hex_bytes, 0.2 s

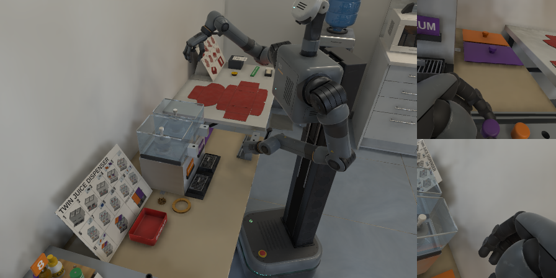R -69 611 1536, -9 100 -2, -93 -9 -34, 31, tips 16 23 123, 26 70 125, 6 71 124, -13 40 66. L 240 1040 1351, 20 69 69, 98 -10 -18, 6, tips 14 -30 123, 25 -61 124, 6 -44 72, -13 -40 63. Base. Camera 1115, 0 59 81, 100 -1 0

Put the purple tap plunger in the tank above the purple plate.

800800800800800800AD68008008008008008008008008008008008008AA81C75C800800800FFF8067EF7FF8008008008008007EA7FF8007EA800800800
